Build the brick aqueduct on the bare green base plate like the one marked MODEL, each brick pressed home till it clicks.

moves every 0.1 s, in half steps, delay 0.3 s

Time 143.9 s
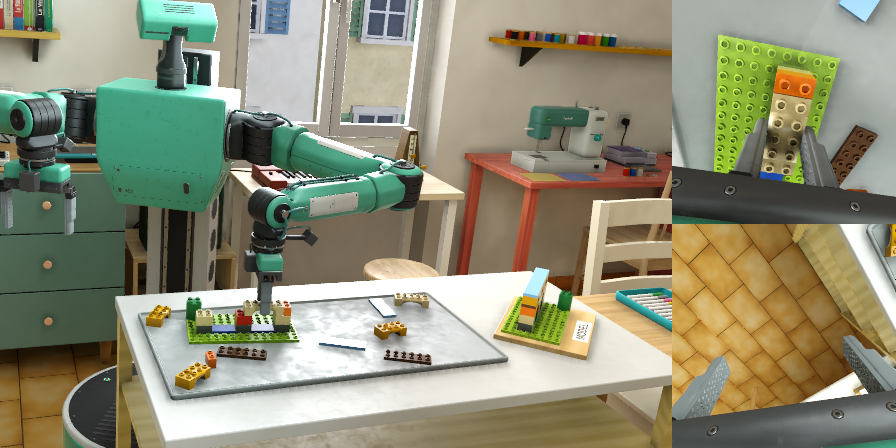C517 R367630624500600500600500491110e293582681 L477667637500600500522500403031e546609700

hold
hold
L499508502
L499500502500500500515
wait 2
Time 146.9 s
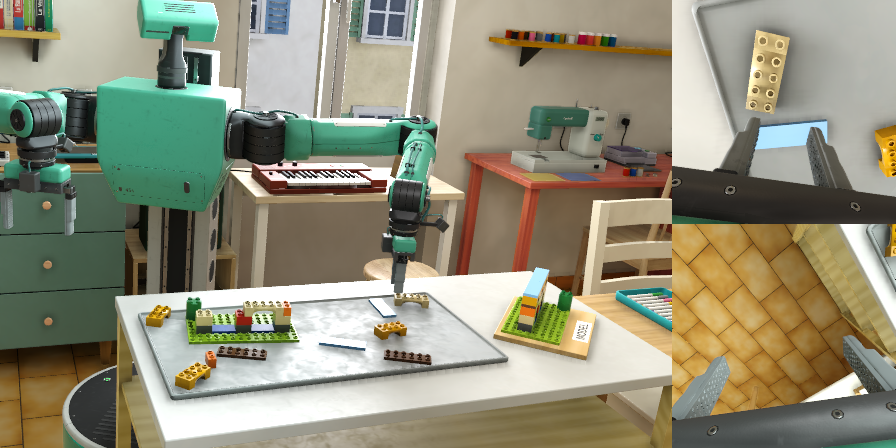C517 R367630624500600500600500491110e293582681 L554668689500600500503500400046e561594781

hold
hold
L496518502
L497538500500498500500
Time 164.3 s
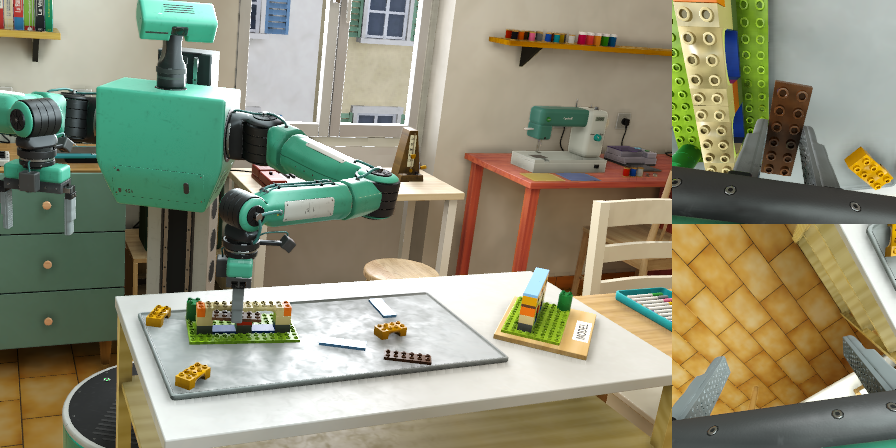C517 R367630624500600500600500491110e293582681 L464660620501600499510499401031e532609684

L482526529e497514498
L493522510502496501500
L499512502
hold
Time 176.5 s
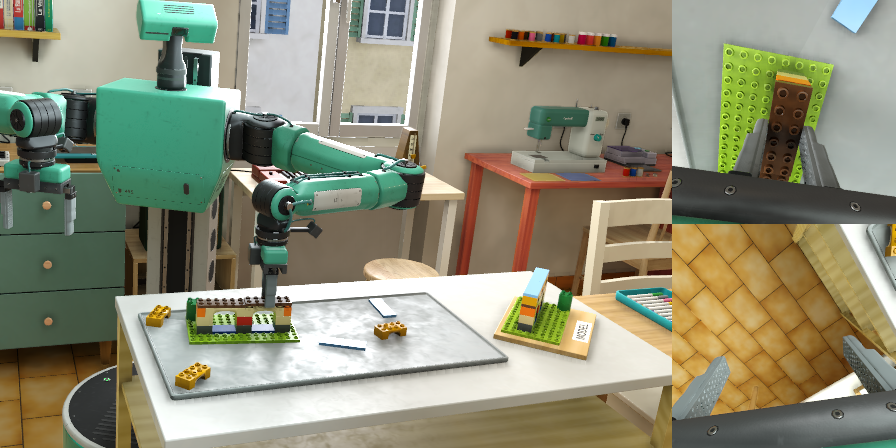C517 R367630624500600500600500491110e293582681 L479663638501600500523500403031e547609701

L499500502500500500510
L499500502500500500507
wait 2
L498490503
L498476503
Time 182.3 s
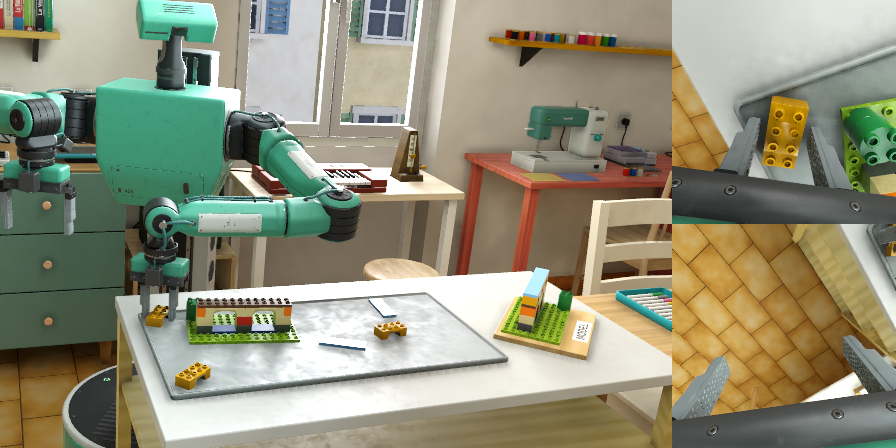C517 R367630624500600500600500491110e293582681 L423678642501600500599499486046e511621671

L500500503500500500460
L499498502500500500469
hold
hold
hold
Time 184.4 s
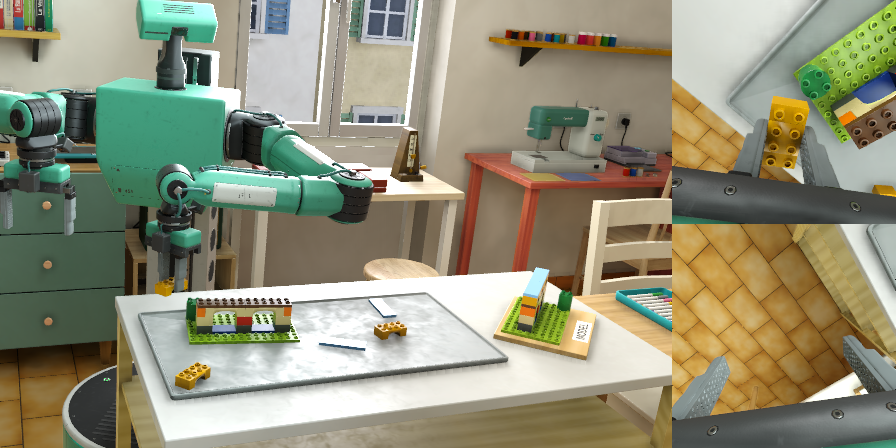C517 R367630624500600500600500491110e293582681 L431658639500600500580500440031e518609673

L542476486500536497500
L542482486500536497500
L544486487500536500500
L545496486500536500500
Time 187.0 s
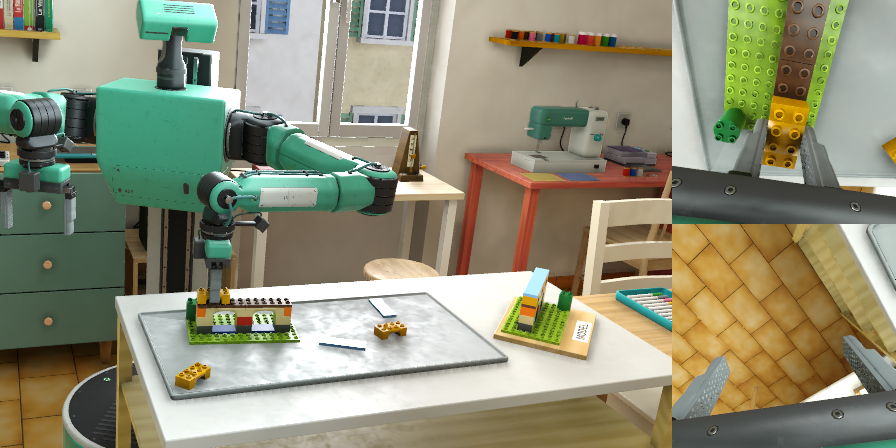C517 R367630624500600500600500491110e293582681 L452660631500600501522501402031e530608682

hold
L500520503
hold
hold
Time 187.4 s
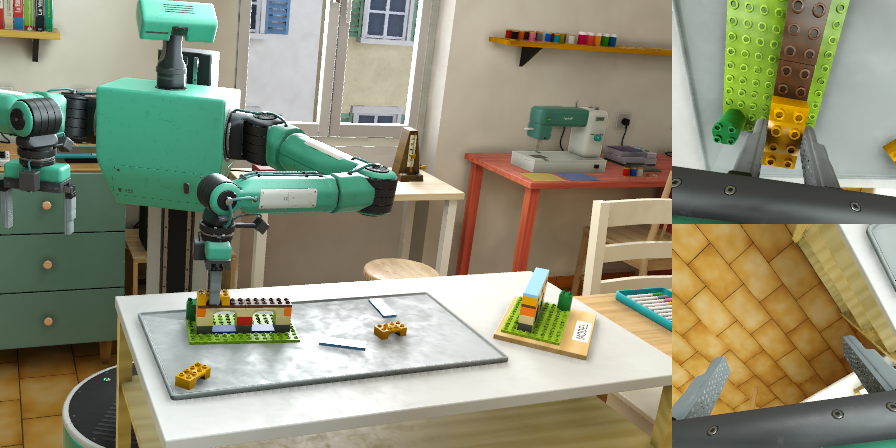C517 R367630624500600500600500491110e293582681 L452661631500600500522500403031e530609682

L500510503
L500502503500500500515
L500500503
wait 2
L498492503
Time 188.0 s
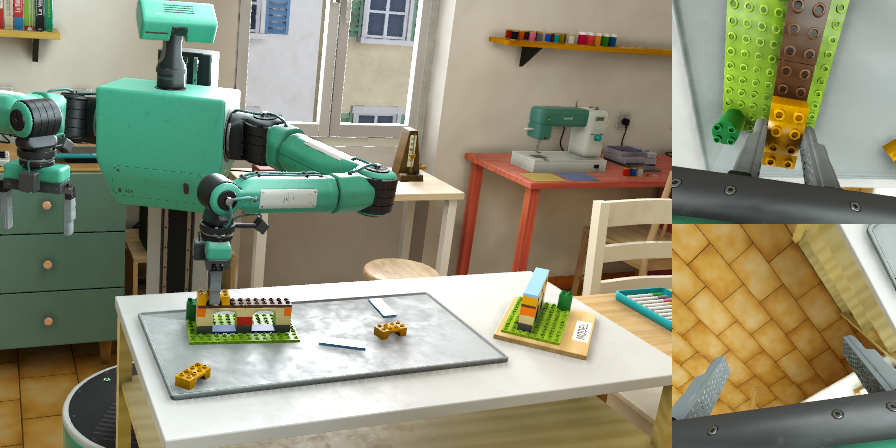C517 R367630624500600500600500491110e293582681 L452661631500600500522500403046e530609682

L499476502
L498458496500498500500
L498452472500484500500
L498458444500470500500
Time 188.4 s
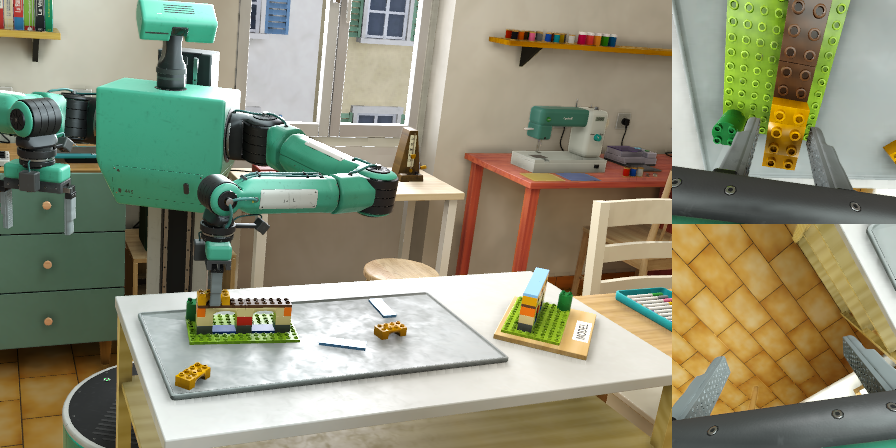C517 R367630624500600500600500491110e293582681 L452660631500600500522500402046e530608682

L497484422500462500500
L496510413500460500500
L497528412500460500500
L499534413498460499500
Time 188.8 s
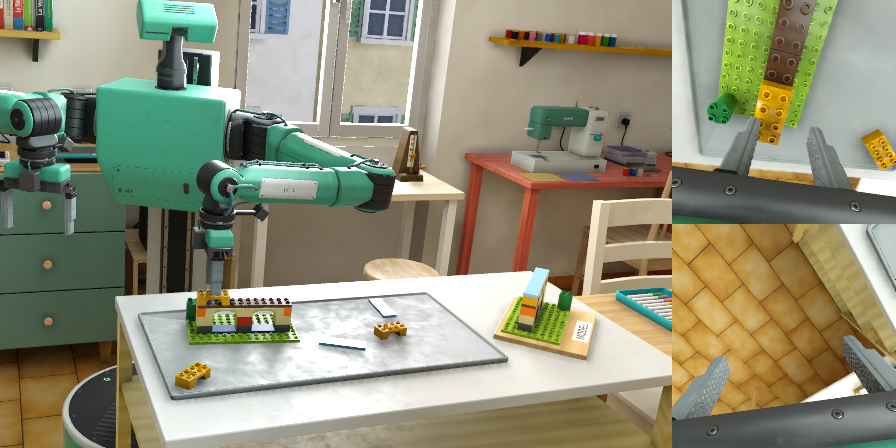C517 R367630624500600500600500491110e293582681 L452652623500600500536500407046e525606678

L498538414498460499500
L498540414498460499500e434512462
L498542417498460499500e431514465
L498542417498460499500e426514469
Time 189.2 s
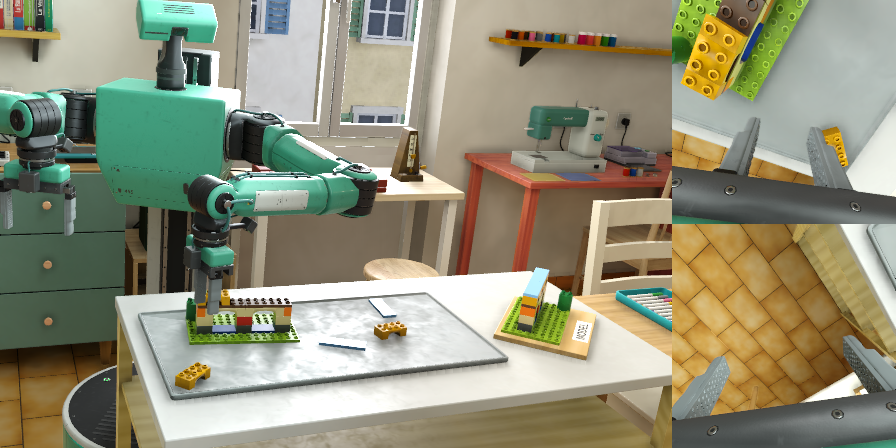C517 R367630624500600500600500491110e293582681 L452658604500600501561501421046e514609670

L498538432498462499500
L497530449498464499500
L500518473498476499500
hold
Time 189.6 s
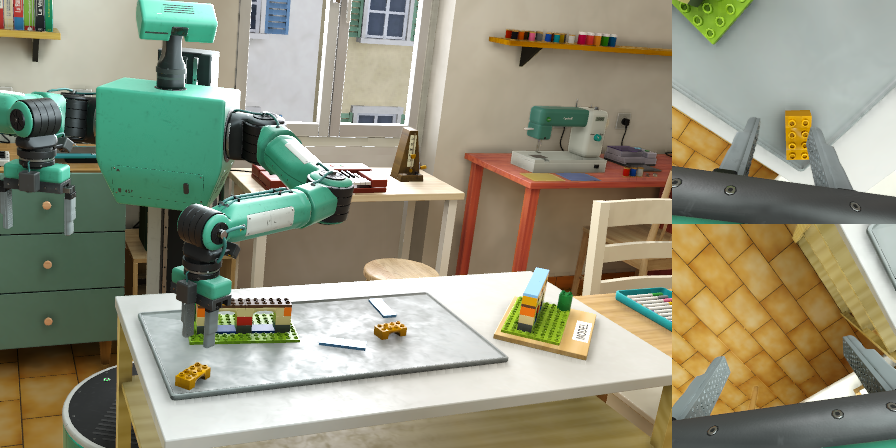C517 R367630624500600500600500491110e293581681 L451666586500600501581501442046e500611664

L500498500497498500500
hold
L500502503
L499520502
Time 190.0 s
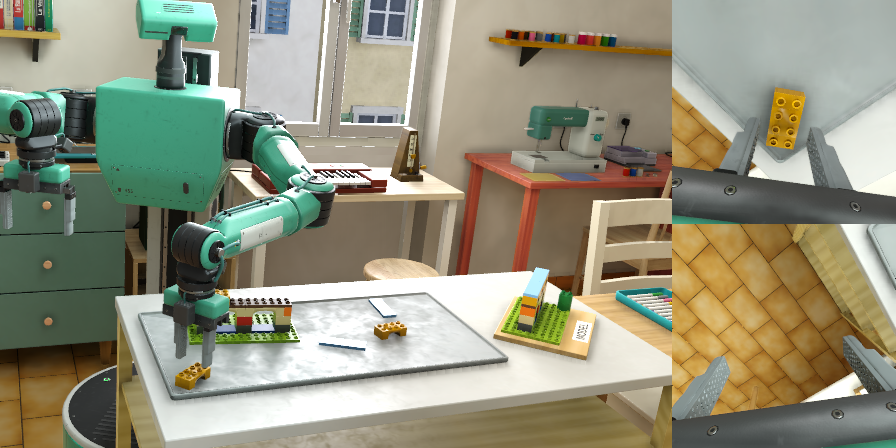C517 R367630624500600500600500491110e293582681 L451670581501600501589500454046e496612663

L499538502
L499540502
L500528503
L500512503
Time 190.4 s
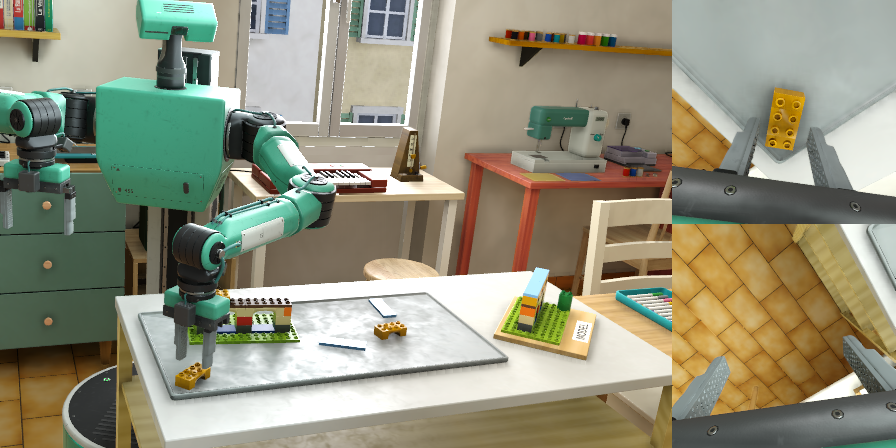C517 R367630624500600500600500491110e293582681 L451673581500600500589500454046e496614663

hold
hold
L499498502500500500460
L499498502500500500460
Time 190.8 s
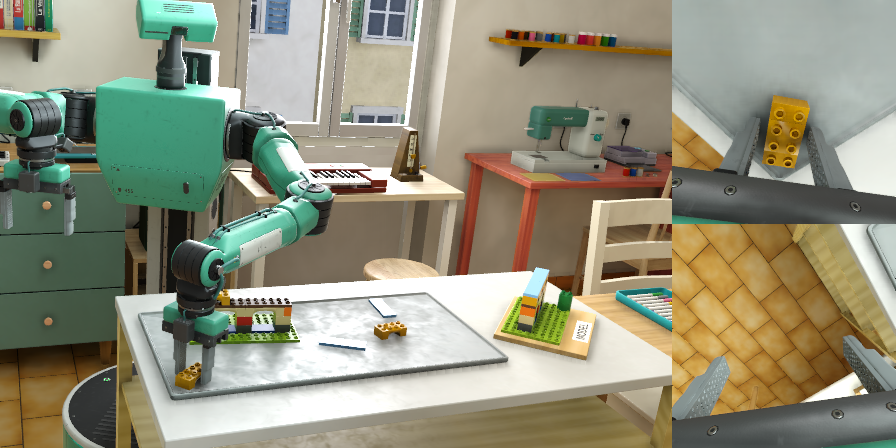C517 R367630624500600500600500491110e293582681 L451678581500600500589500454046e495616663

L499498502500500500463
hold
hold
hold
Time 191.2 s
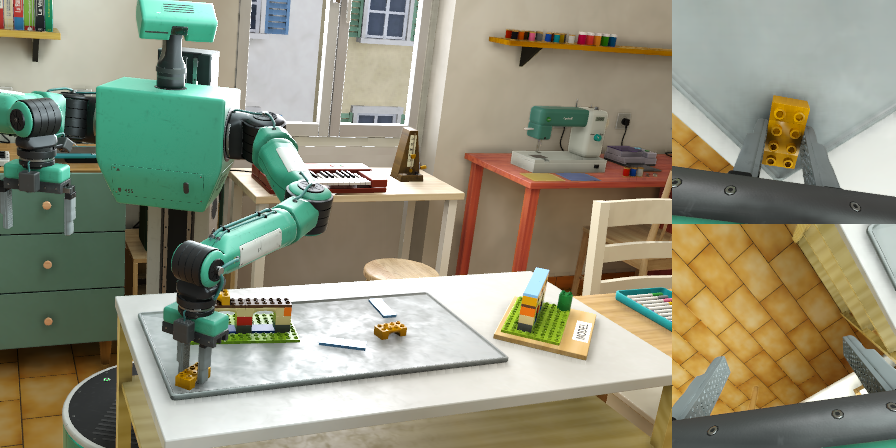C517 R367630624500600500600500491110e293582681 L451678581500600500589500454031e495616663

L500486503
L501470506498502499500
L504440518498514499500
L511418535500526500500e537462507
L517414554502532501500e554460517
L521424570502534501500e566468528
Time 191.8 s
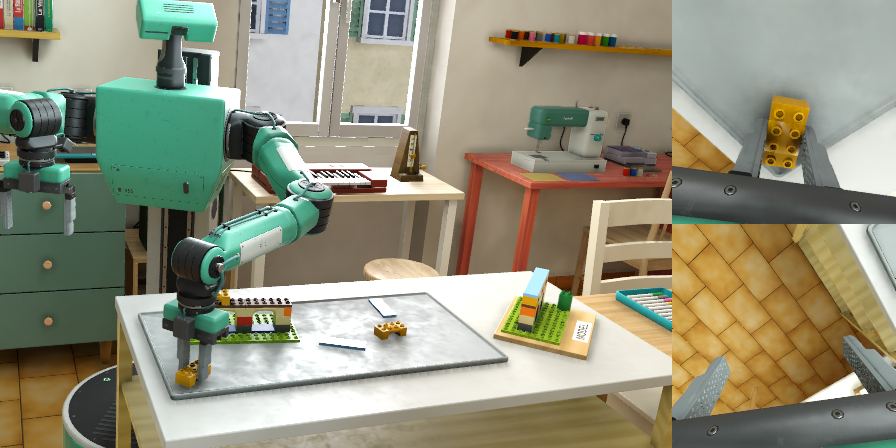C517 R367630624500600500600500491110e293582681 L451674581501600500588499453031e498614663

L526434580500534500500
L528442587500534500500
L528450592503534500500
L529458593503534500500
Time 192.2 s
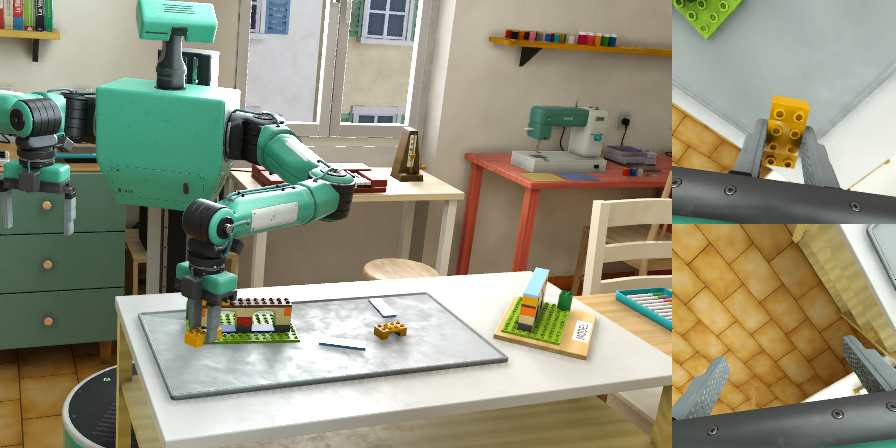C517 R367630624500600500600500491110e293582681 L455658593500600499575499434031e512607669

L530466595503536500500
L530474598502536501500e565488554
L531490601500534500500
L529506597501534498500
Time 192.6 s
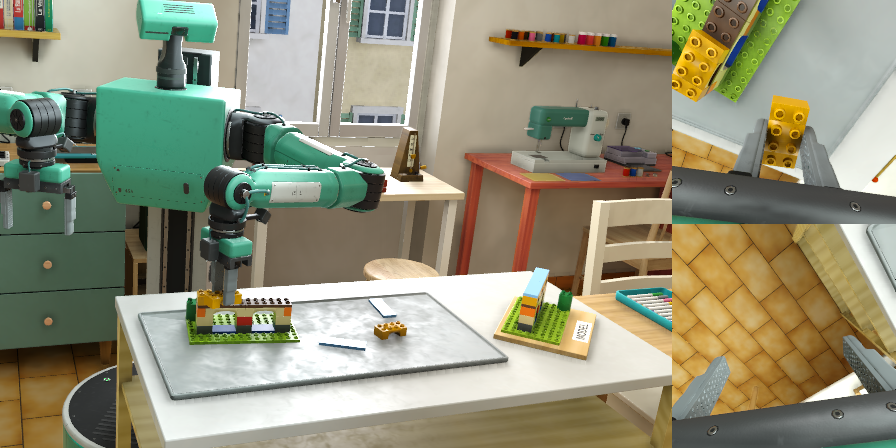C517 R367630624500600500600500491110e293582681 L461648611501600499557499418031e527604679

L522530575503534500500
L515550548503532500500
L507554525500520500500
L500542510500508500500
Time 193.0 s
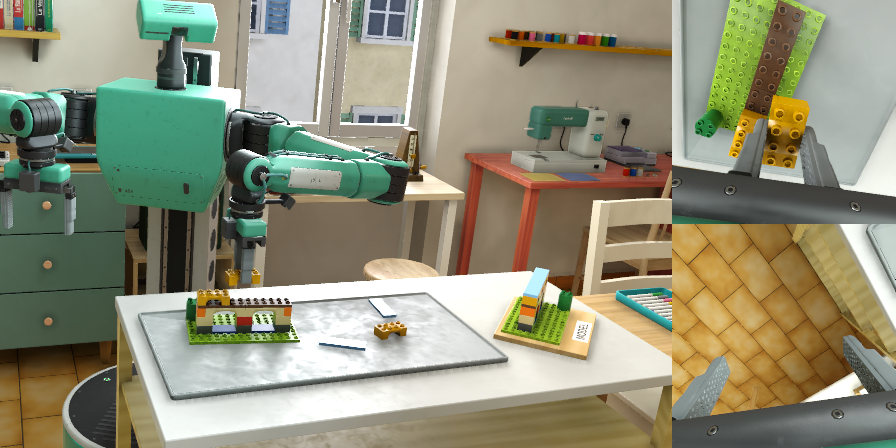C517 R367630624500600500600500491110e293582681 L468647631501600499534499406031e540604691

L498520503
hold
L499498502
hold
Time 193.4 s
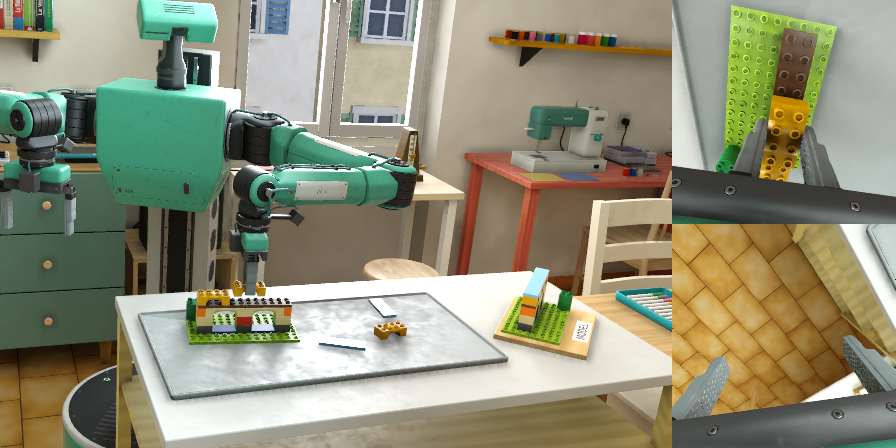C517 R367630624500600500600500491110e293582681 L469657635500600500522500403031e541608694

L497498500
L492502501
L486506499
L488508499500498500500
L494506501
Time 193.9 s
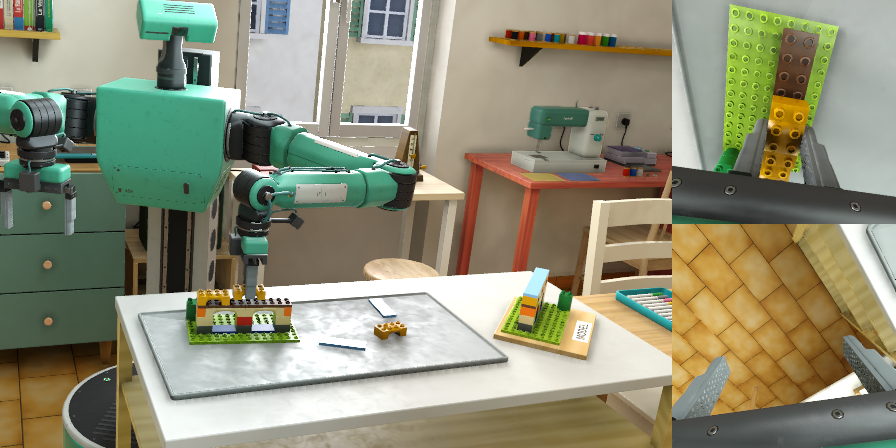C517 R367630624500600500600500491110e293582681 L469658635500600500522500403031e541608693

L499504502
hold
L499502502
hold
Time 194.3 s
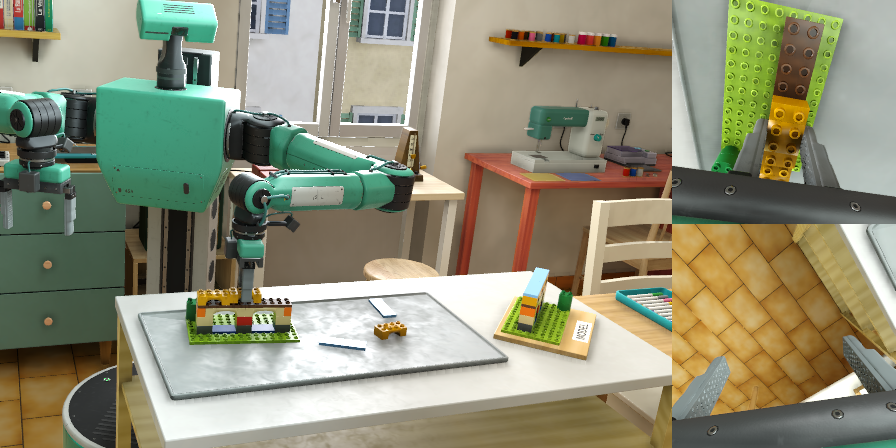C517 R367630624500600500600500491110e293582681 L468660635500600500523500403031e540609692

hold
L500498503
L500496503
hold
L498500503
L498502503
L499502502
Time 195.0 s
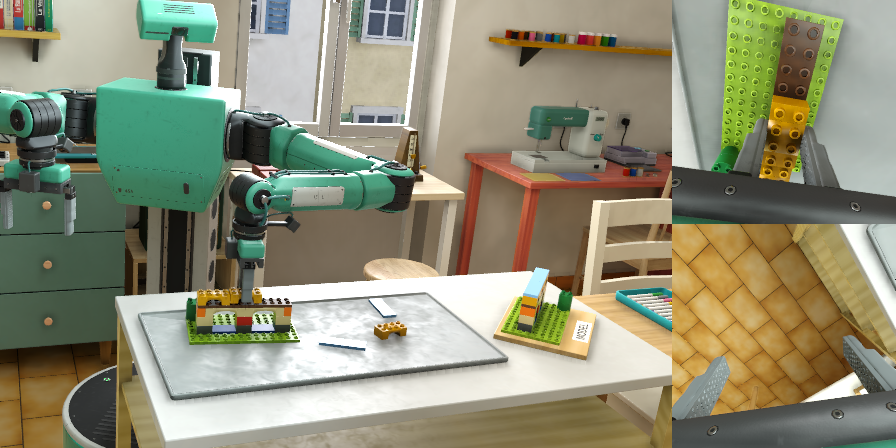C517 R367630624500600500600500491110e293582681 L468660635500600500523500403031e540609693

hold
hold
L499510502
L499518502
L499520502
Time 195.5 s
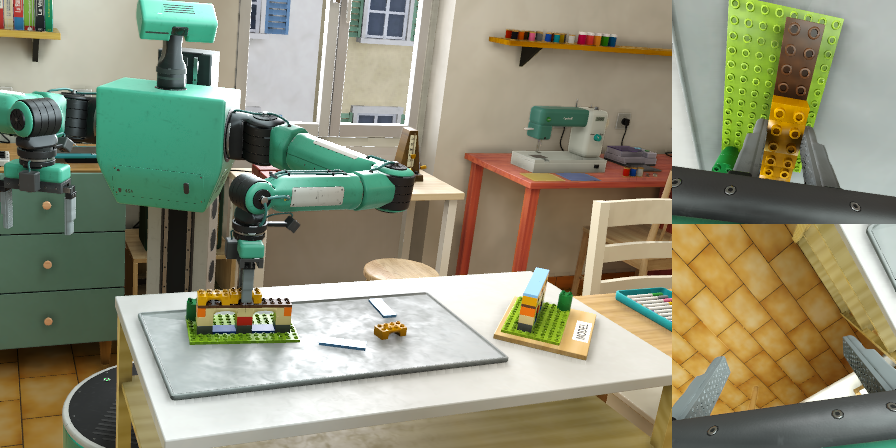C517 R367630624500600500600500491110e293582681 L468660635500600500523500403031e540609693

L499520502
hold
hold
hold
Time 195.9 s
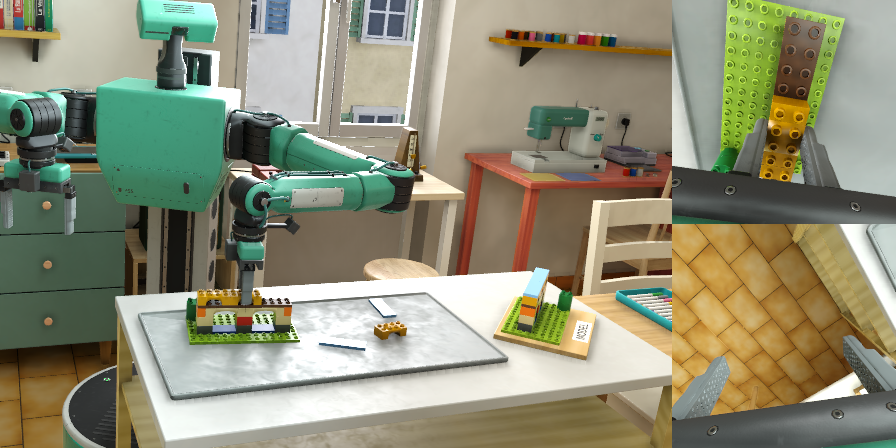C517 R367630624500600500600500491110e293582681 L468661635500600500523500403031e540609693

hold
L499510502
L499502502500500500515
L499500502
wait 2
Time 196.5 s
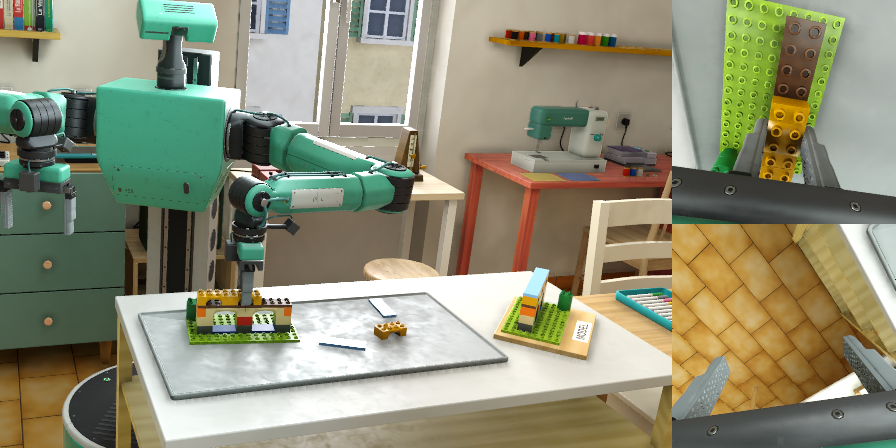C517 R367630624500600500600500491110e294582681 L468661635500600500523500403031e540610692

L499492504
L500474503
L505456504e500478497
L531448508500496500500
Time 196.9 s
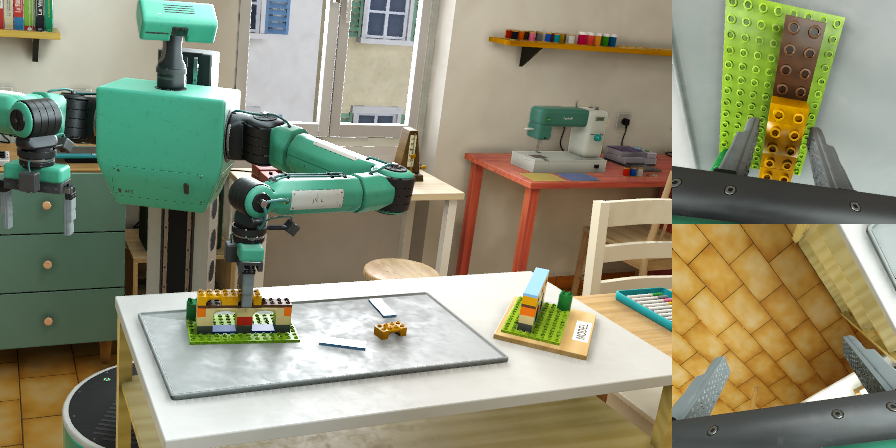C517 R367630624500600500600500490110e293582681 L468661635500600500523500403047e541609693

L564456514500492500500
L590478518500490500500
L599500520500490500500
L599514520500490500500
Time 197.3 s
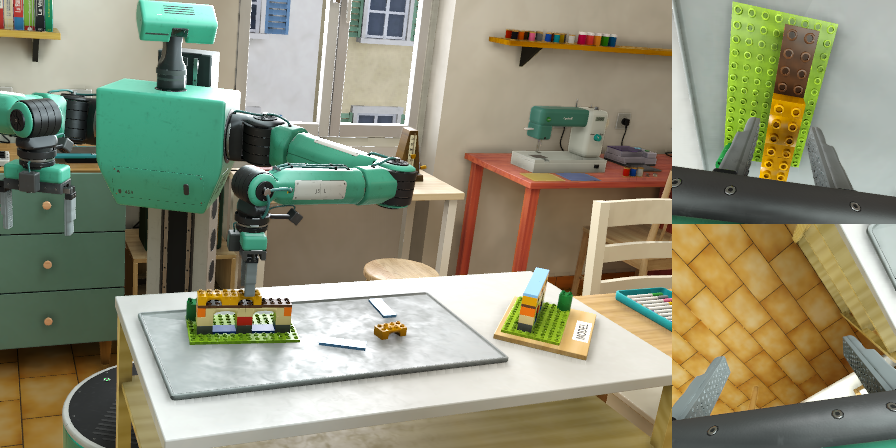C517 R367630624500600500600500491110e293582681 L472653635500600500525500403047e544605697

L599520520500490500500
L599522520501490498500e532494565
L599524520501490498500
L596524520498490499500
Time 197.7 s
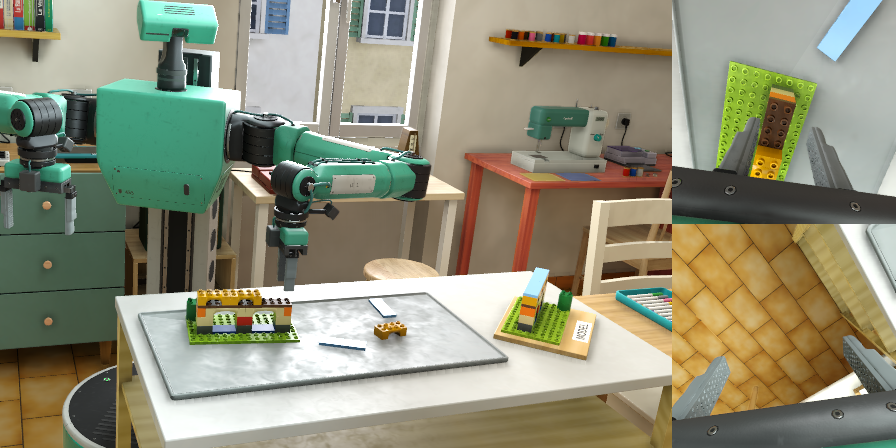C517 R367630624500600500600500491110e293582681 L493654639500600500532500405047e554606712

L596528520498490499500
L596528520500490500500
L595530519500490500500
L595530519500490497500
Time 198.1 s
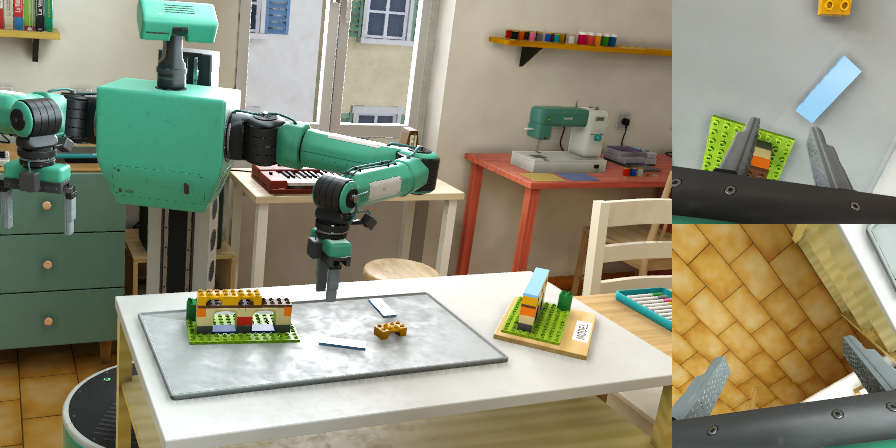C517 R367630624500600500600500491110e293582681 L514659643500600500539500408047e559604726

L593530518500488497500
L579526517500490500500
L561520514500490500500
L533510509
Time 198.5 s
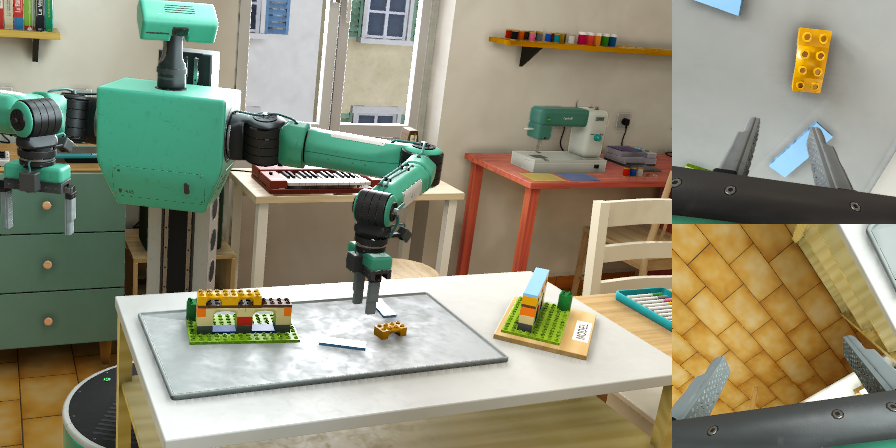C517 R367630624500600500600500491110e293582681 L534666646500600500545500411047e562604736

hold
hold
hold
hold
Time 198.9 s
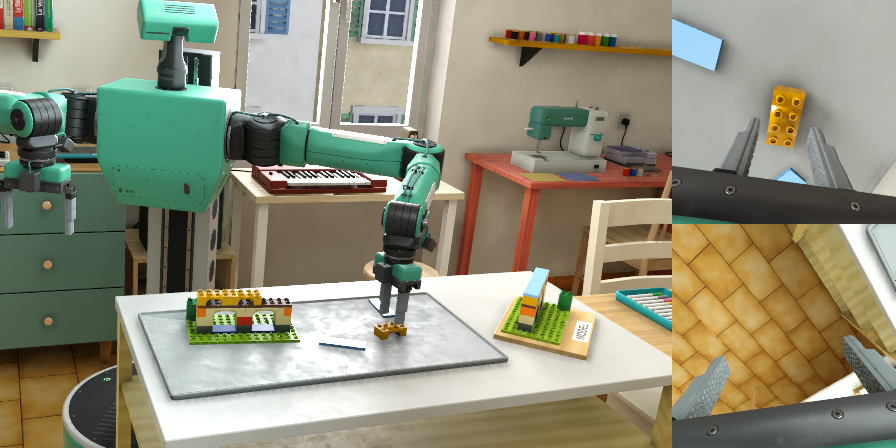C517 R367630624500600500600500491110e293582681 L545670648500600500550500414047e562603739

hold
L499518502
L499538502
L499540502500498500500
L499528502
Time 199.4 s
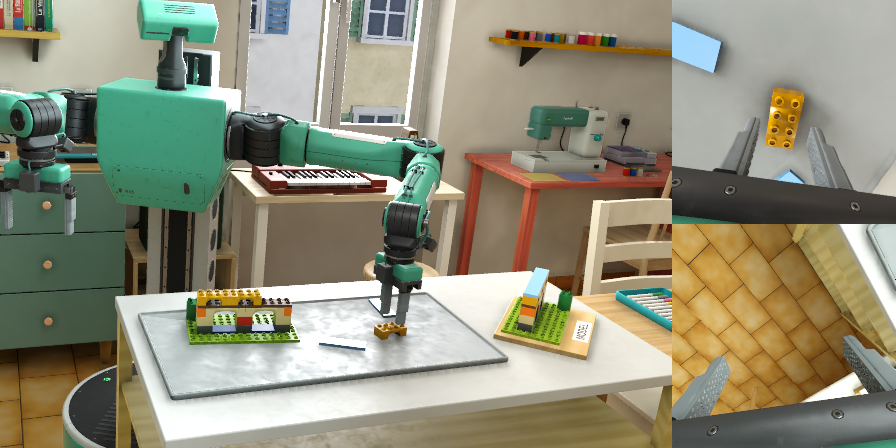C517 R367630624500600500600500491110e293582681 L545670648500600500550500414047e562603739

L498514503
hold
hold
L499496502498500499460
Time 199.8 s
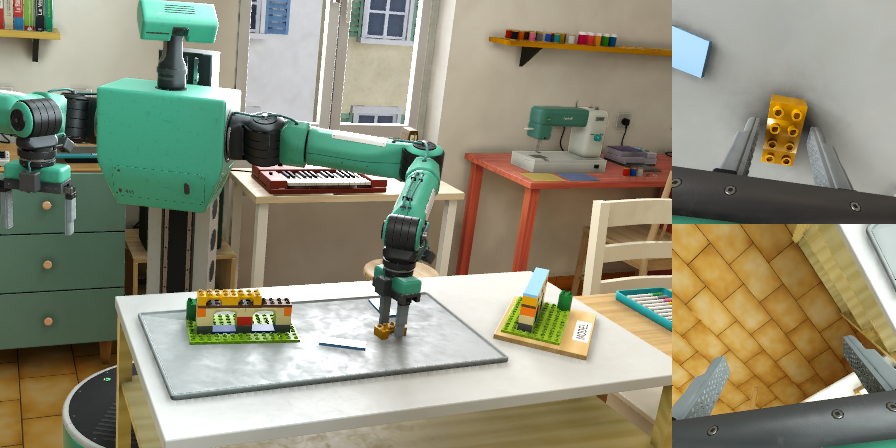C517 R367630624500600500600500491110e293582681 L545678648500600500551500414047e562604738

L499496502498500499460
L499496502500500500465
hold
hold
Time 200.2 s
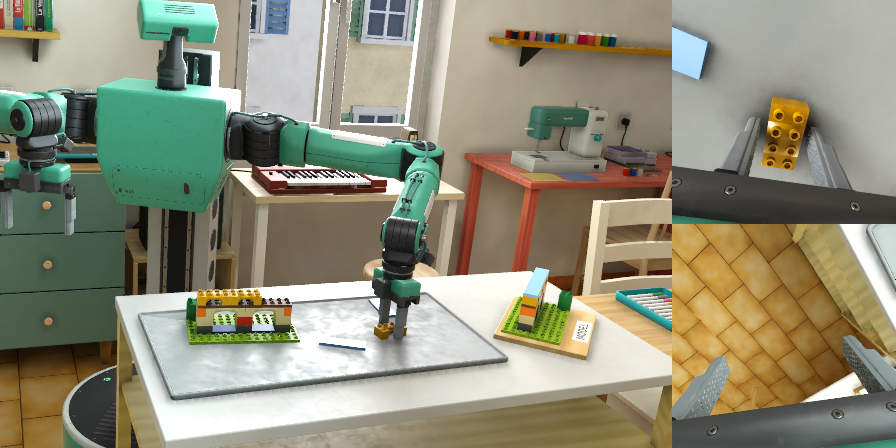C517 R367630624500600500600500491110e293582681 L545678648500600500551500414031e562604738

hold
L499486502
L496470502
L481440499500506500500
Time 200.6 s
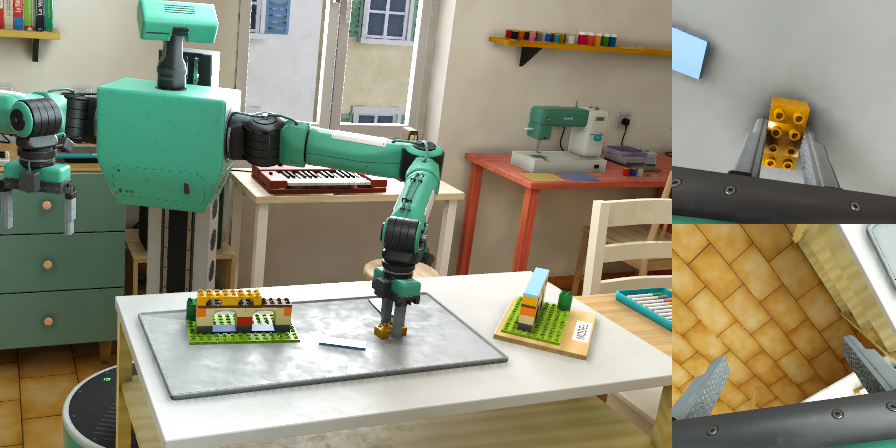C517 R367630624500600500600500491110e293582681 L545678648500600500551500414031e562604738

L461416496500510500500
L439412493500512500500
L423424491500512500500
L412436486500512500500e492500453
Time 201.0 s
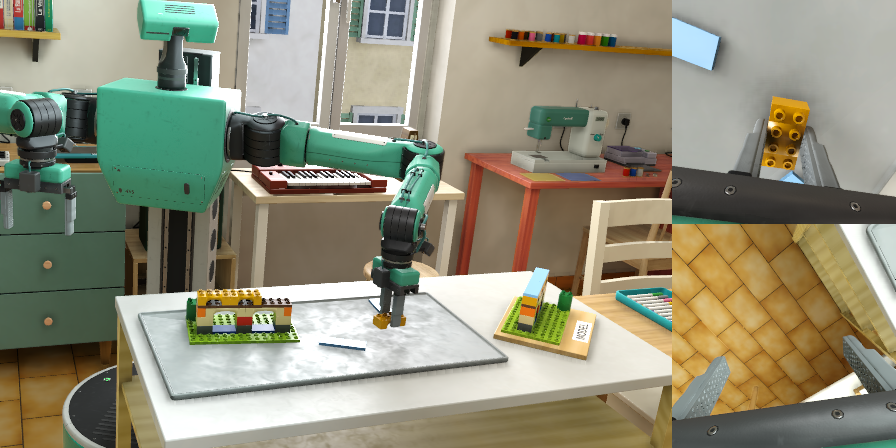C517 R367630624500600500600500491110e293582681 L541668647500600500548500412031e562603738

L406444486500512500500e488496445
L402450486500512500500
L399458486500512500500
L396466487502512501500
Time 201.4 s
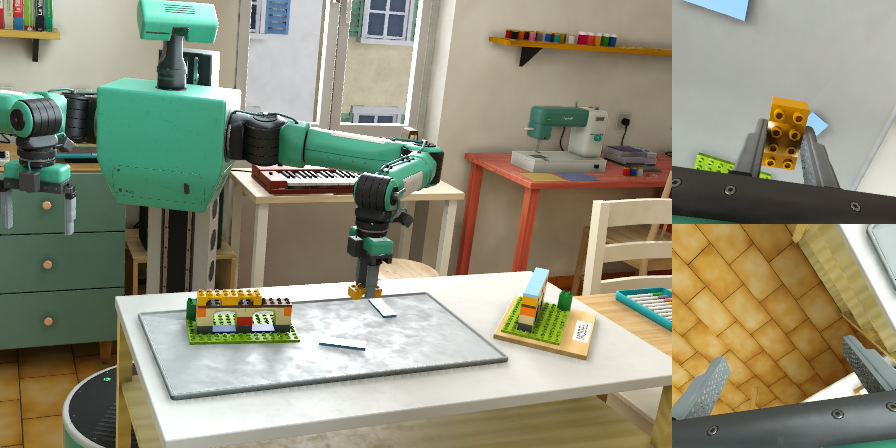C517 R367630624500600500600500491110e293582681 L524654645501600500540499408031e561603731

L395476486502512501500
L393488484500512500500
L397504485500512500500e467502429
L419528489500512500500
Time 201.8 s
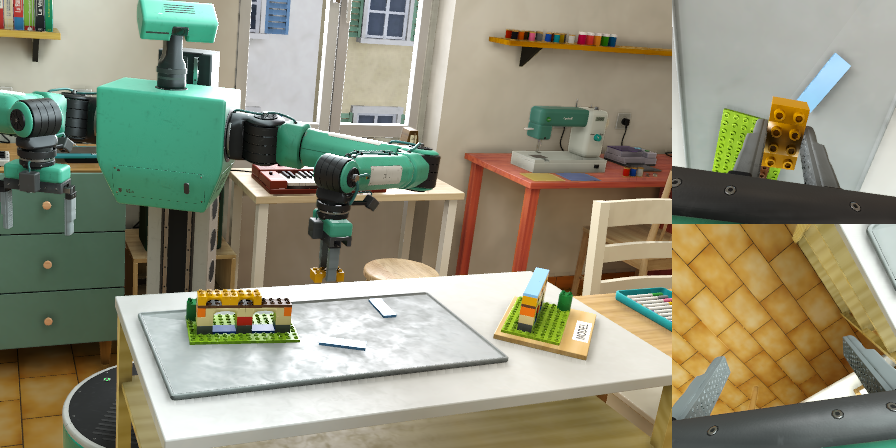C517 R367630624500600500600500491110e293582681 L503647642501600500532500405031e556603717

L446548493499510502500
L472552497499506502500
L492538501
L499518502
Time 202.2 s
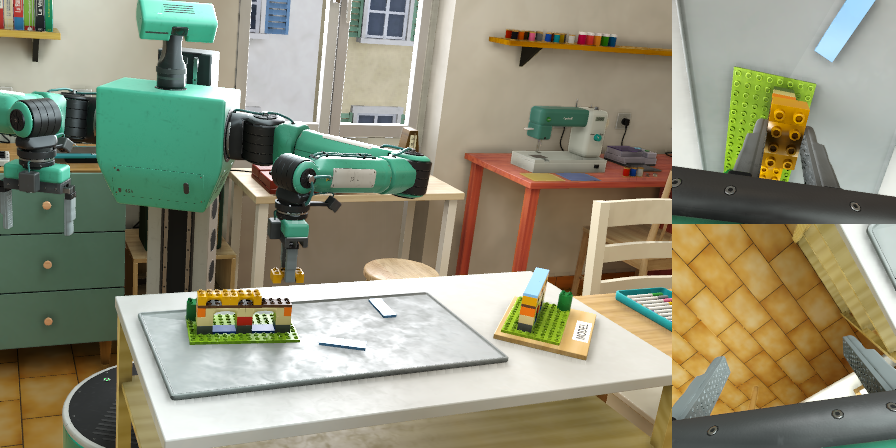C517 R367630624500600500600500491110e293582681 L486652639501600500524500403031e550605706

L499504502
hold
hold
L494504501
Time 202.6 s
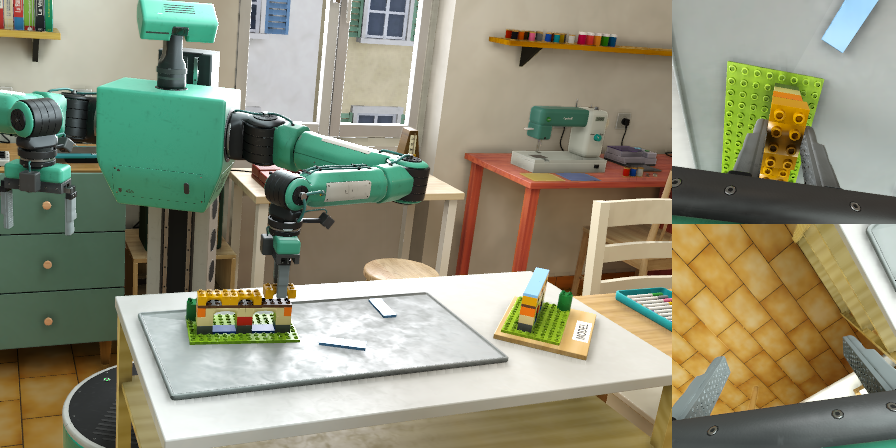C517 R367630624500600500600500491110e293582681 L485658639500600500523500403031e550607705

L489508502
L489510502
L494506501
L499504502
hold
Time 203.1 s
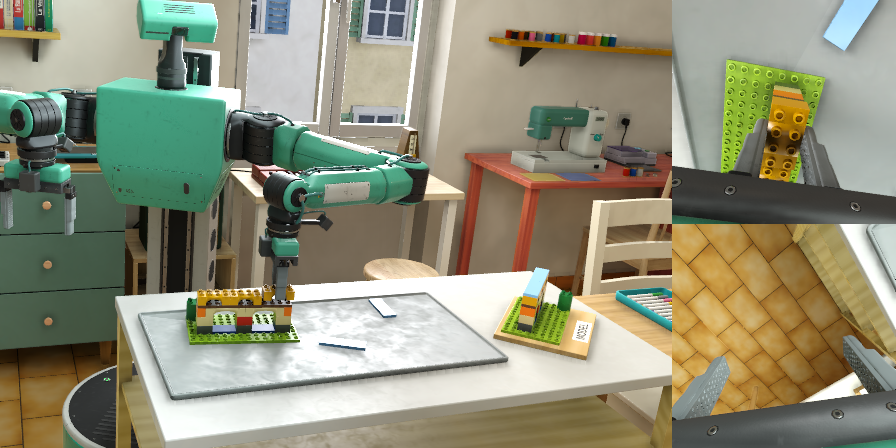C517 R367630624500600500600500491110e293582681 L484659639500600500523500403031e549607704

hold
L499508502
L499516502
L499520502
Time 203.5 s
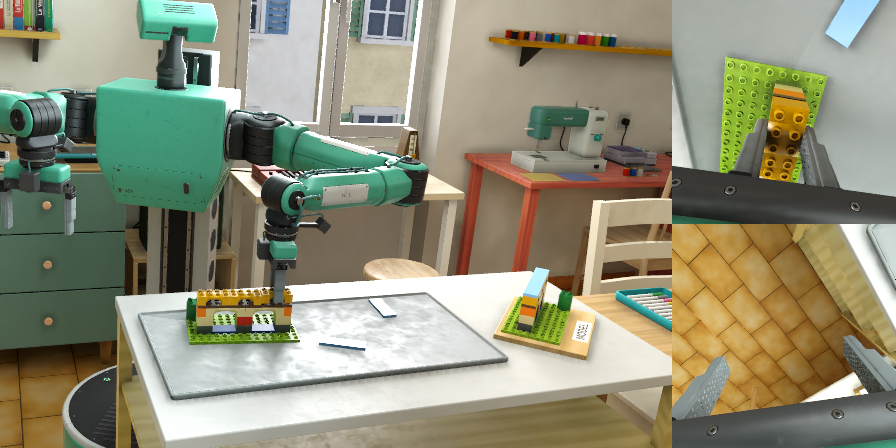C517 R367630624500600500600500491110e293582681 L483660638500600500523500403031e549608704

L500518503
hold
hold
L500510503
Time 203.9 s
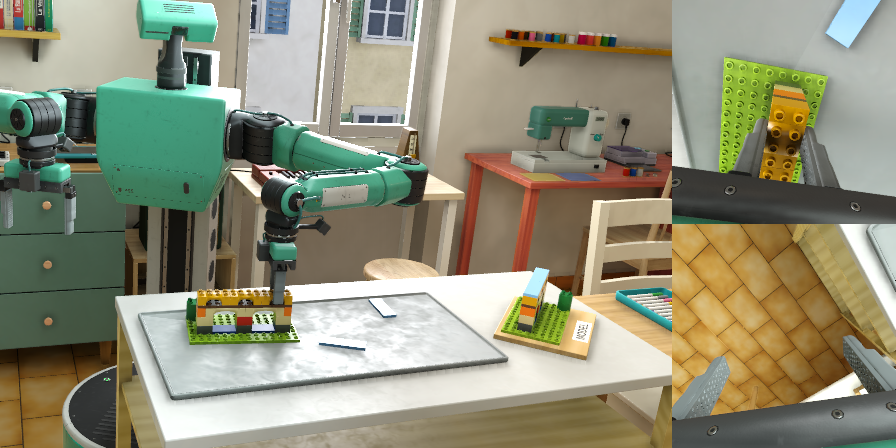C517 R367630624500600500600500491110e293582681 L483661638500600499523499403031e549608704

L500502503501500498515
hold
L499498502
hold
L498490503
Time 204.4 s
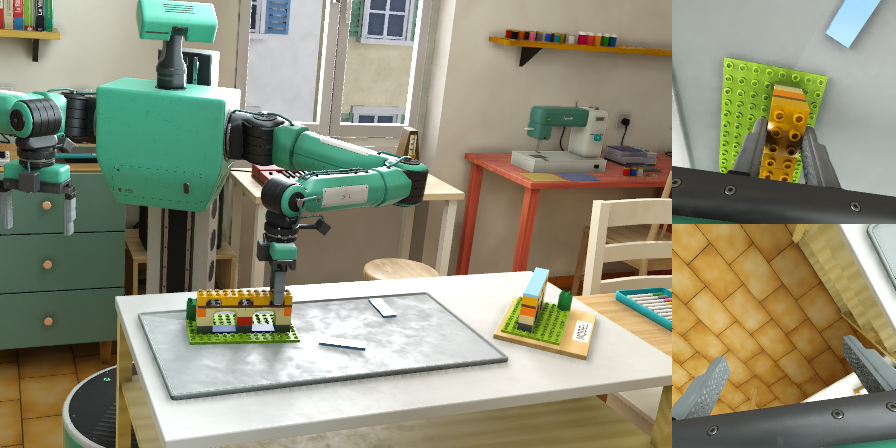C517 R367630624500600500600500491110e294582681 L484662638501600500523500403046e549608704

L499474502
L502456504500502500500
L515454516500516500500
L532466531500530500500
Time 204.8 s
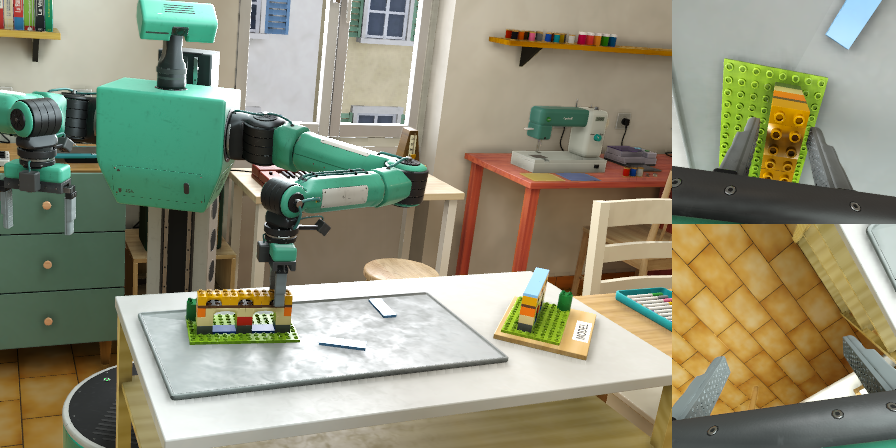C517 R367630624500600500600500491110e293582681 L483661639501600500523500403046e549608704

L548484540500536500500
L553496543500536500500
L553506543501536498500
L553510543501538498500
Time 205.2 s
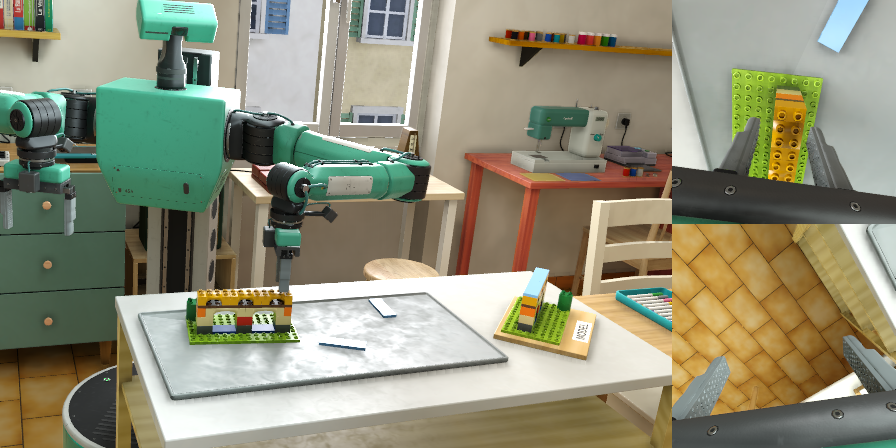C517 R367630624500600500600500491110e293582681 L488653642501600500509500400046e553605711

L553512543500538500500
L553512543500536500500
L553514543501536498500
L553516543501538498500
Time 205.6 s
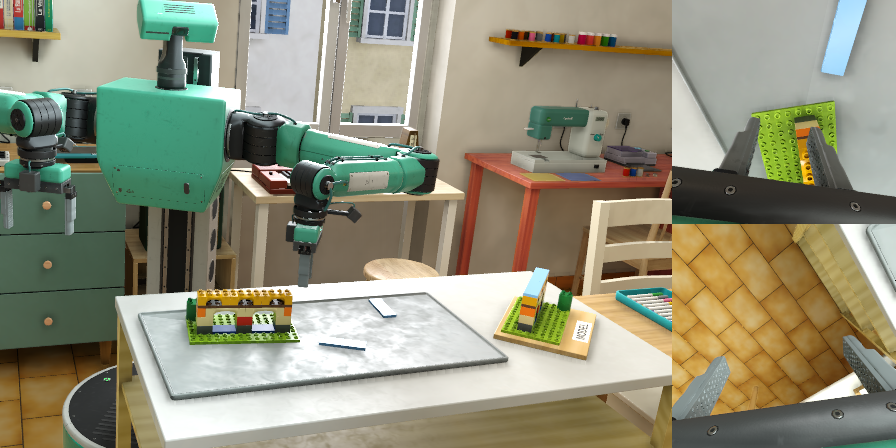C517 R367630624500600500600500491110e293582681 L500655651501600500482500402046e559604725

L553516543500538500500
L552516545500536500500
L551516542498536499500
L551516542498538499500
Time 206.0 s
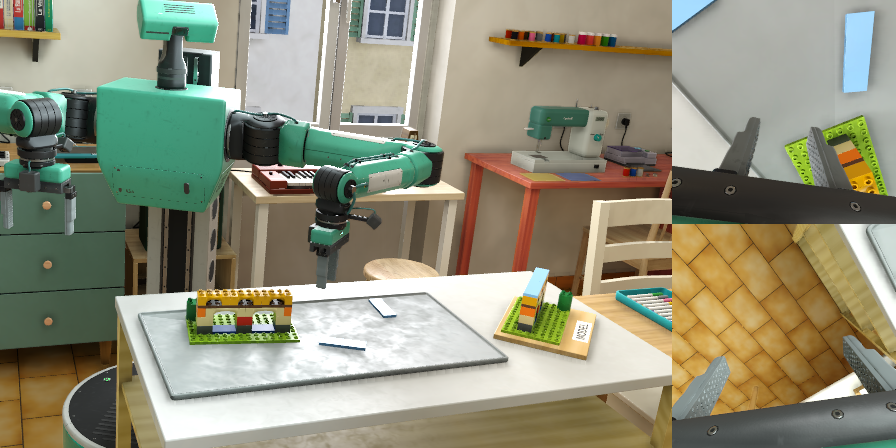C517 R367630624500600500600500491110e293582681 L511658659501600500456501410046e563602739

L551516542501538498500
L551518542501536498500
L551518542500536500500e500492554
L550518544500536500500e499496556
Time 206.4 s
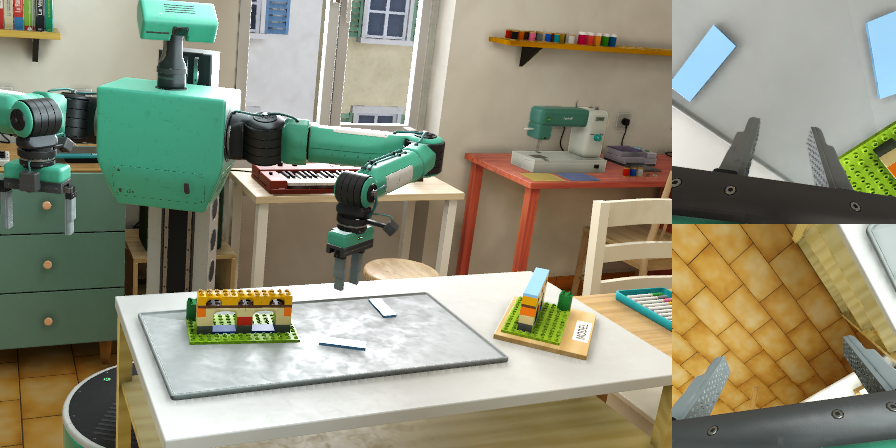C517 R367630624500600500600500491110e293582681 L523662668501600500434500425046e564599753

L551518542500538500500
L550518541500538500500
L543518536501536498500
L533512529501534498500
